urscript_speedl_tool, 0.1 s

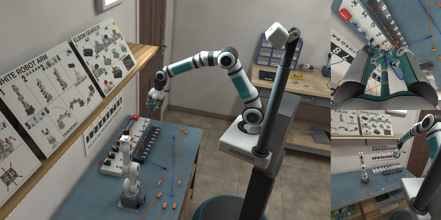R -35 979 1590, -21 98 5, -27 -1 -96, 16, tips 0 -14 144, 11 -4 143, 13 11 145, -13 11 145, -10 -3 143. Base. Camera 1289, 3 53 85, 100 -5 0

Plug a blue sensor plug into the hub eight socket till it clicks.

speedl(in_tool([0.004, -0.064, 0.132, -0.39, 0.03, 0.64]), a=5)
rq_move(253)
set_thumb([0.000, 0.000, 0.000])
set_index([0.000, 0.000, 0.000])
set_middle([0.000, 0.000, 0.000])
set_ring([0.000, 0.000, 0.000])
set_little([0.000, 0.000, 0.000])
set_base([0.000, 0.000, 0.00])
